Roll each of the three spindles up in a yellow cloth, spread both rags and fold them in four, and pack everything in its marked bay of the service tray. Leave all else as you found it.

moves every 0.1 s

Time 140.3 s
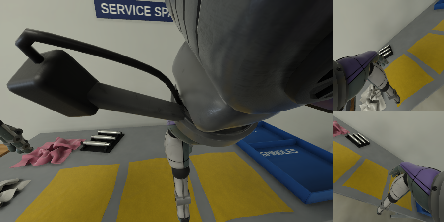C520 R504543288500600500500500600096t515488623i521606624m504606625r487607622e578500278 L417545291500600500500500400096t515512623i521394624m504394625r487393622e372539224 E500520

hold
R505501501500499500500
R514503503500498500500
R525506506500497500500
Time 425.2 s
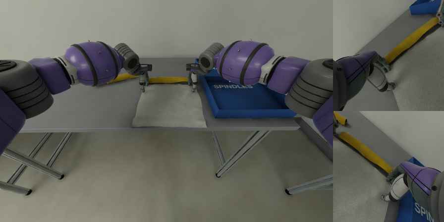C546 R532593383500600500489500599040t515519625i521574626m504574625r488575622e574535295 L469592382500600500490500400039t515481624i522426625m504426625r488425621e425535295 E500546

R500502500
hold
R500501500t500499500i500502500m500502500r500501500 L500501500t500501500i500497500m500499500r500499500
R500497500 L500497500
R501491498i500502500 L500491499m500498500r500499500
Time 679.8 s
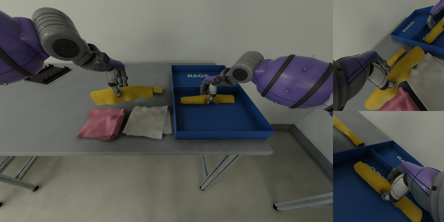C546 R544591357495600499475500597039t515520624i521574625m504575625r488572621e602541276 L456567341500600500474500403022t521478625i522440626m503443627r487447622e390521270 E500546

Rt500499500
Rt500501500
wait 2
R500493500 L502498500
R500486500 L505498500
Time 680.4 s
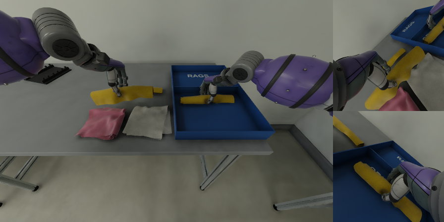C546 R544590357495600499475500597039t515519624i521574625m504574625r488574621e602541276 L456567341500600500474500403022t521478625i522440626m503443627r487447622e390521270 E500546

R501477500500500499500 L508497499
R502472500 L510497499
R504472499501500499500 L514497500
R508475497 L518497501
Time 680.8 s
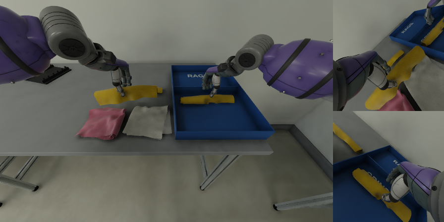C546 R545579357496600499475500597039t515519624i521574625m504574625r488574621e602537277 L460566341500600500474500403022t521478625i522440626m503443627r487447622e393521273 E500546

R514482496500501499500 L522498501
R518486496500502499500 L527498500
R521490495 L530498500500501501500
R522491494500501499500 L531498501e521493517
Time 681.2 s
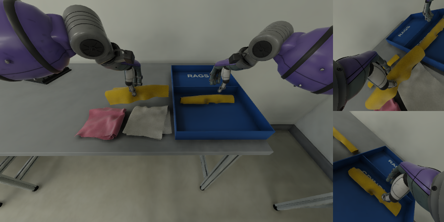C546 R552573355497600500476500597039t515519624i521574625m504574625r488574621e606534273 L471566341499600500474500404022t521478625i522440626m503443627r487447622e399520279 E500546

R522491494500502499500 L532498502501500501500e523493517
R522491494e510493488 L532497501e524494517
R523491494500502500500 L532498501e525496516
R523490495500502500500 L532497501e526495515
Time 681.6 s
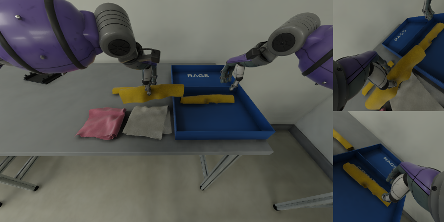C546 R562569353498600500479499598039t515519624i521574625m504574625r488574621e610532268 L485565342499600501474500404022t521478625i522440626m503443627r487447622e409517287 E500546

R522493494 L531499501500500501500e527496514
R522491494500501499500 L531498501e527497513
R523491494500502499500 L532498501e528497512
R522490495500502499500 L532497501e529497511
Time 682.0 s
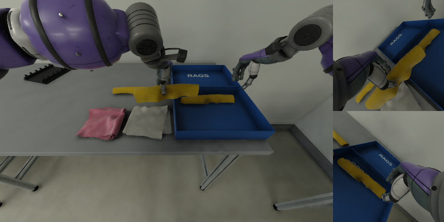C546 R570565351499600500481500598039t515519624i521574625m504574625r488574621e613531263 L496566342498600500474500404022t521478625i522440626m503443627r487447622e421516292 E500546

R522492495 L531499501501500501500e530497510
R521493494500501499500 L531499501e530499509
R519494494500502499500 L531499501e529498507
R517496495 L531500502500500501500
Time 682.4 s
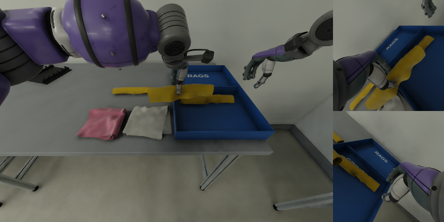C546 R580562348500600500483500599039t515519624i521574625m504574625r488574621e616530258 L511566343497600501474500403022t521478625i522440626m503443627r487447622e433516296 E500546

R516497495500501500500 L532500502
R515498495 L531501502
R514499495500501500500 L532501502501500501500
R514499495 L531501502
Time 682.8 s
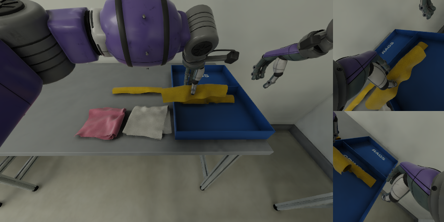C546 R587561346500600500484500599039t515519624i521574625m504574625r488574621e618530255 L525567344495600501474500403022t521478625i522440626m503443627r487447622e447516298 E500546

R514499495500501500500 L532501502e534501500
R514498495500501500500 L531501503501500501500e533502498
R512499495500501500500 L530503503e533507498
R512499495500501500500e502501496 L527506502e530514498
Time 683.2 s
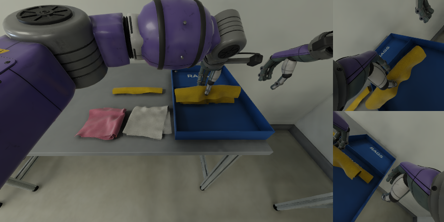C546 R592561344500600500486500599039t515519624i521574625m504574625r488574621e619530251 L538568346494600502474500403022t521478625i522440626m503443627r487447622e462519298 E500546

R510498497500501500500e502499495 L523510502
R506499498 L516515502
L509516501
R501500499 L505514501500501501500
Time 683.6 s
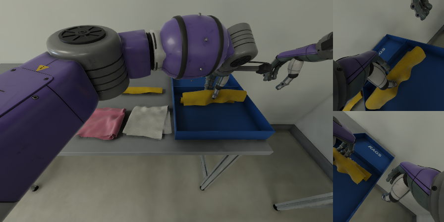C546 R595560343500600500487500599039t515519624i521574625m504574625r488574621e620529250 L545574346494600502474500403022t521478625i522440626m503443627r487447622e469524297 E500546

L502508500
L500502500500500500500
hold
hold
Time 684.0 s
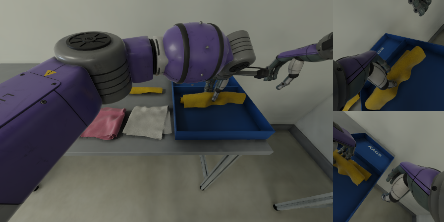C546 R595560343500600500487500599039t515519624i521574625m504574625r488574621e620529250 L546577347493600502474500404022t521478625i522440626m503443627r487447622e470525297 E500546

L500498499
hold
hold
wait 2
L500499500502500501500
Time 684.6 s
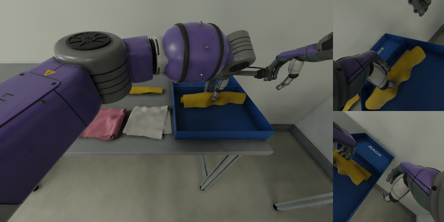C546 R595560343500600500487500599039t515519624i521574625m504574625r488574621e620529250 L546577346494600502474500404022t521478625i522440626m503443627r487447622e470525297 E500546

L500499500505500501500e497504500
L501499499509500501500
L501500499511500501500e496510501
L501501499512500501500e496515501
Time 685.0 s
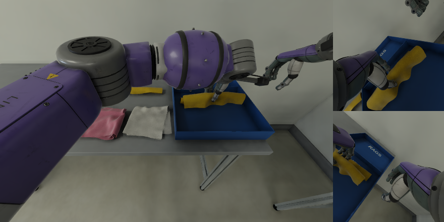C546 R595561343500600500487500599039t515519624i521574625m504574625r488574621e620530250 L546577347492599513473511404022t521478625i522440626m503442627r487448621e469528297 E500546

L500501500512500501500
L500499500512499501500t498462487m501514494e499509500
L500501499512500501500e498514500
L501502498511500501500i498521492e500517500
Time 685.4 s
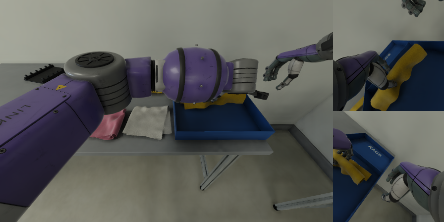C546 R595561343500600500487500599039t515519624i521574625m504574625r488574621e620530250 L546578347491595530473527408022t521479626i522440626m502443628r488451620e468534298 E500546

L500504498511500501500e500519499
L500512493508500500500e498524498
L500517490504500498500t498461487i498522492m502514493e496525497
L499518489498501497500
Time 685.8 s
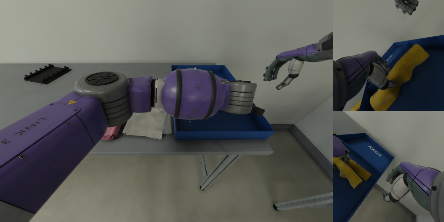C546 R595560343500600500487500599039t515519624i521574625m504574625r488574621e620529250 L546582345492591541474538411022t521478626i522440627m502443628r488451620e468543297 E500546

L499513490492501497500i498522491
L499509491489501497500t498460486i497523491m503515493
L500508491488501497500
L500507493488501497500e495500501
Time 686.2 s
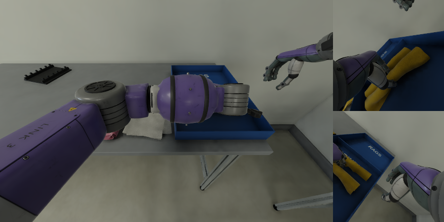C546 R595561343500600500487500599039t515519624i521574625m504574625r488574621e620530250 L546588341496596529474527407021t520478626i516440627m504443627r488450620e465547297 E500546

L500505494488501497500e496497502
L499503496490500498500e496497501
L500503496493500498500e498501500
Le498502500
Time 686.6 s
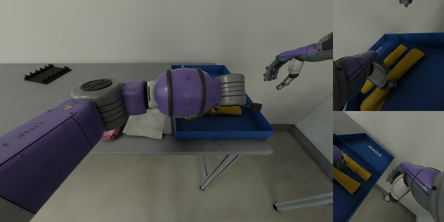C546 R595560343500600500487500599039t515519624i521574625m504574625r488574621e620529250 L546589339499599515474515405021t521478626i516440627m504444627r488450620e464546297 E500546

hold
L500502499499500500500
hold
hold
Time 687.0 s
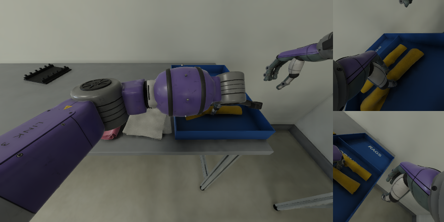C546 R595560343500600500487500599039t515519624i521574625m504574625r488574621e620529250 L546589339499599514473513404021t521478626i516440627m505444627r488450620e464546297 E500546

L500503500500500499500
hold
hold
hold
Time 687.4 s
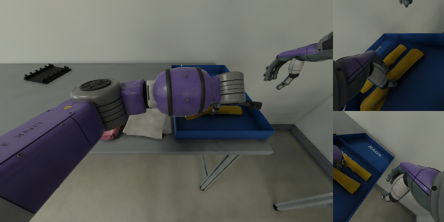C546 R595560343500600500487500599039t515519624i521574625m504574625r488574621e620529250 L546589339500599514473513405021t521478626i516440627m505444627r488450620e464546297 E500546

L500504500t498462487i504522492m500513494r500499500
Lt496473492i504512495m500504496r500492502
L500503500499500500500t495491498i502496499m499489500r500487502
L500502500t494501499i501487499m500486499r500484501
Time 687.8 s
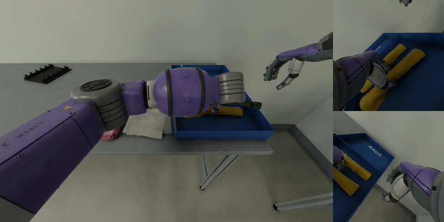C546 R595560343500600500487500599039t515519624i521574625m504574625r488574621e620529250 L546589339500599513473512404025t518476625i519435627m504437627r488440622e464546297 E500546

L500501501499500500500t495504499i501488498m500485498r500481500
Lt497506499i502490498r500487500
L500499500499500500500t499503499i501497499m500496499r500493500
Lr500499500
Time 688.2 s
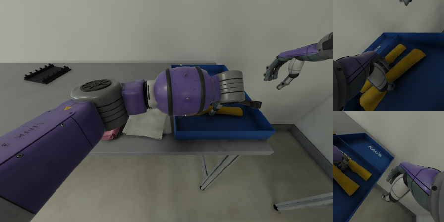C546 R595560343500600500487500599039t515519624i521574625m504574625r488574621e620529250 L546589339500599512473511404040t514481624i521425625m504425625r488425622e464546297 E500546

L500499500499500500500
L500499500
hold
hold
hold
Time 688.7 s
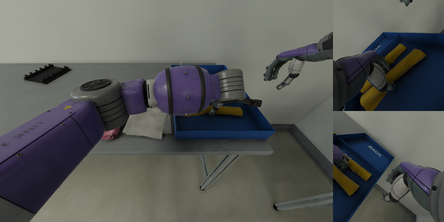C546 R595560343500600500487500599039t515519624i521574625m504574625r488574621e620529250 L546589339500599511473510404039t515481624i521426625m504426625r488425622e464546297 E500546

L500492500499500500500t500502500i500498500m500498500r500498500
L500484501498500500500e501482503
L499474502497500500500e499472504
L496469502497500500500e498468504
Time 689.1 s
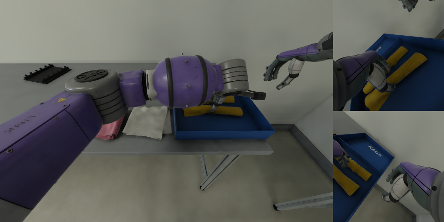C546 R595560343500600500487500599039t515519624i521574625m504574625r488574621e620529250 L546583339500600508473508404043t514482624i521424625m504424625r488424622e464539298 E500546

L490471504497500500500e491471503
L483476507497500500500e485478503
L474484510
L468490511498500500500
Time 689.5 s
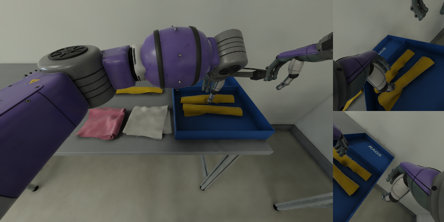C546 R595560343500600500487500599039t515519624i521574625m504574625r488574621e620529250 L539573341500600505473505404043t514482624i521424625m504424625r488423622e458530299 E500546

L465492512
L465493513498500500500
L465493513498500500500
L465492513498500500500
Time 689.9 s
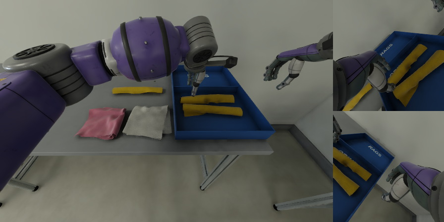C546 R595560343500600500487500599039t515519624i521574625m504574625r488574621e620529250 L524569347500600502473502404043t514482624i521424625m504424625r488423622e445530300 E500546

L466494512498500500500
L465494513
L466498513
L466501514
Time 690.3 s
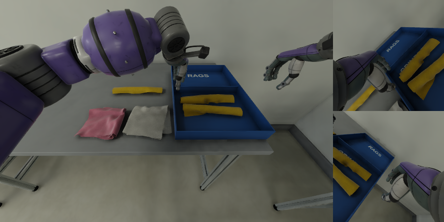C546 R595560343500600500487500599039t515519624i521574625m504574625r488574621e620529250 L509567352500600501473501404043t514482624i521424625m504424625r488423622e434531298 E500546

L466503514499499500500
L466504514
L466506514
L466506514e480501493
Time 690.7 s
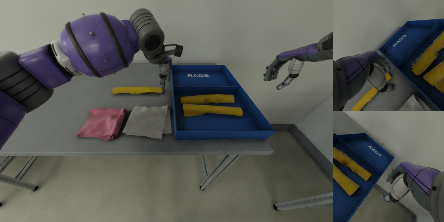C546 R595560343500600500487500599039t515519624i521574625m504574625r488574621e620529250 L495569358500600500474500403043t514482624i521424625m504424625r488423622e424533295 E500546

L466505514
L466505514
L467507514500499500500
L466505514
